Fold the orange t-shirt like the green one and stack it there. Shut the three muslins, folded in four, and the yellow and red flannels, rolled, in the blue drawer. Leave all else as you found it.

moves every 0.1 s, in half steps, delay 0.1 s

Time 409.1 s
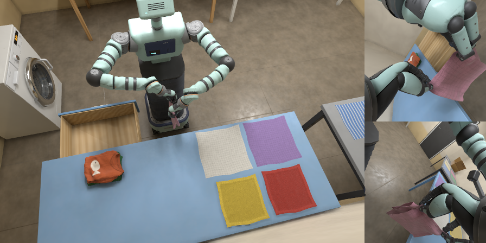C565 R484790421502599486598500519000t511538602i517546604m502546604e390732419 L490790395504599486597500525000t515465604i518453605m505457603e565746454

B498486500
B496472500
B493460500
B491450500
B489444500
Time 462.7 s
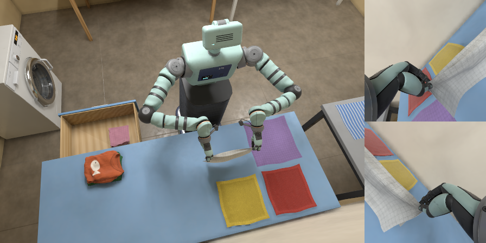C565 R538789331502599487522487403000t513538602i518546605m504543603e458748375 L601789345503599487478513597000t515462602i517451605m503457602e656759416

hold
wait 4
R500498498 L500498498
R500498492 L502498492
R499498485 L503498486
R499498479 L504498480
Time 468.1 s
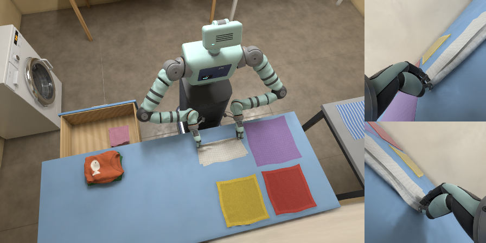C565 R528833363509592461520460410010t513529604i517552605m503552605e446786394 L594833378509592462480539590009t514470604i518448605m503449604e656795440

R496494528t500495501i500503501m500502501 L493494529t499506501i500498501m500496501e500506508
R497484524t500497500i500502500m500502500 L495484523t500503501i500498501m500498501
R496474520t500498500i500502500m500502500 L496474518t500502500i500497500m500498500
R498460510i500503500m500503500 L498460510t500502500i500497500
R500450502 L500452502
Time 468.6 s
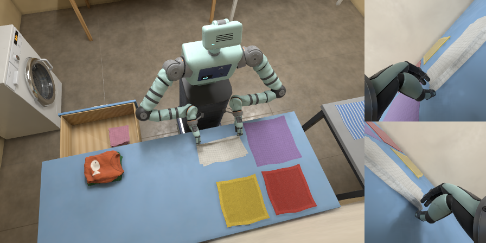C565 R527827368509592462520460410024t513521604i518558605m503558605e445786396 L592827383509592462480539590024t512479605i518443605m503442605e656796442

R500466500 L502466500e502494492
L500486500
R502496500
hold
Rt500499500
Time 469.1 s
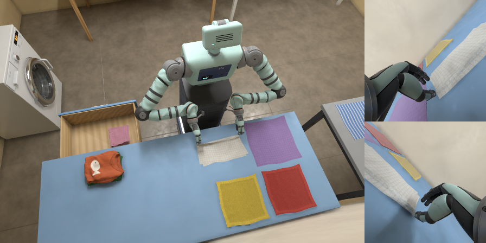C565 R527823368509592462520461410025t512521604i518559605m503558605e445785395 L592823383509592462480539590025t512480605i518442605m503441605e656795441

R502494500502494502500 L501494496502506500500
R504492499505486503500m500501500e494464482 L501492488504514499500t500501500i500499500m500499500
R507490495507478504500e491446477 L501488478509522498500
R512488494509474506500t500499500i500501500 L498486471511526498500
R513488495511470507500 L498486471513530499500t500501500i500499500
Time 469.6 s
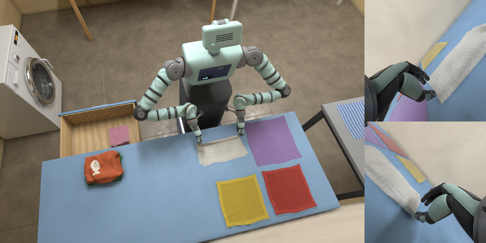C565 R529822367511594468534466413027t512520604i518559605m503559605e443775391 L592821378505594466494534594027t512480605i518441605m503440605e661785436

R515490495511470507500t500499500i500501500m500501500 L496486470513530499500t500501500m500499500
R515490497508470508500i500501500 L494486470510530500500
R517490498508468508500t500499500 L494488472511530498500t500501500i500499500e513440478
R519490496509470506500 L492488472509530498500e507444477
R519492498507470506500 L491490469509532498500
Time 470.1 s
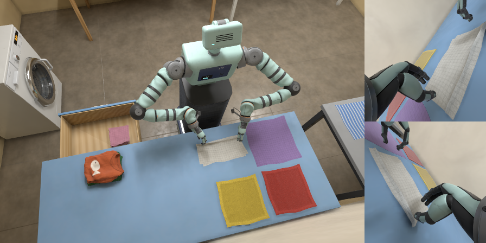C565 R533820366512597479561477424029t512519604i518560605m503560605e442763387 L591819370498597476522524595029t512481605i518440605m503440605e665769430

R519494498505468507500 L488492471507532497500
R520494500505468507500 L488494473507530495500
R522494503503470507500e521468480 L488494473505530495500
R524496503503470507500 L485496474505532495500
R526498504502470509500 L483498474504532493500
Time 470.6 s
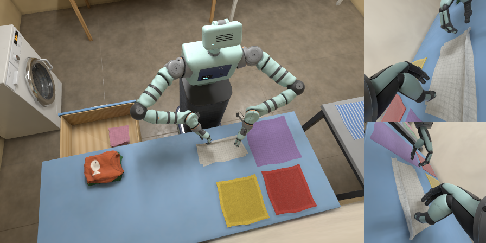C565 R539819366510598486582484445029t512519604i518560605m503560605e446754382 L587819362497599483550516585029t512481605i518440605m503440605e663759423

R526500504500468508500 L481498473504530493500
R527500506501468506500 L479500477503530495500
R527502506501470506500 L477502476503532495500
R529504507500468508500 L477504476503532495500
R529504507500468508500 L476506478501530494500
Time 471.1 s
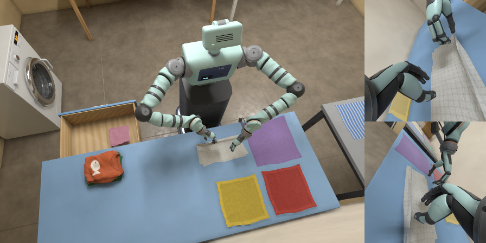C565 R547821367506599489596491472029t512519604i518560605m503560605e455748376 L581820354498599487574510567029t512481605i518440605m503440605e655750414

R531504507501468506500 L474506478502530492500e450460458
R533506509501468506500 L474506478502530492500
R533506509499470506500 L472506477501530494500
R535508510499470506500 L470508479501532494500
R535510510499468506500e592442484 L469512483501532494500
